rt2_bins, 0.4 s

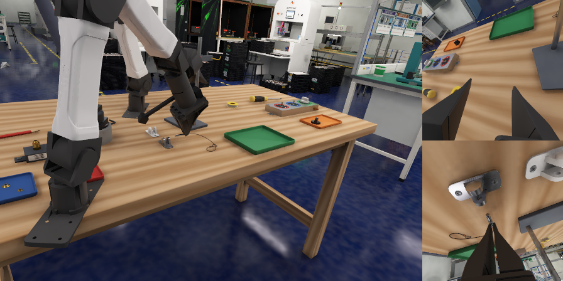R 263 37 29, 37 35 -86, -53 84 12, 5. L 297 339 100, 77 -39 -51, -64 -51 -57, 75. Camera 284 -741 353, 7 91 -41, 100 -4 9

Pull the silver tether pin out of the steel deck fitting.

0 128 102 124 118 120 101 255 128 128 128 128 128 128 0
